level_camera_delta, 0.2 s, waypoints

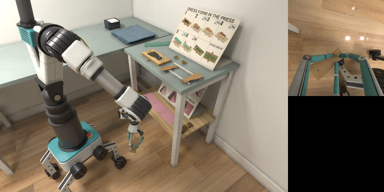R -124 1080 756, -9 97 -24, -98 -12 -13, 26, tips 0 -20 199, 15 9 198, -18 12 199. Base. Camera 1382, -3 63 77, 100 5 0

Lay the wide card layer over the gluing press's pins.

R499475499499500501485t500503499i500499500m502496499 B500500500
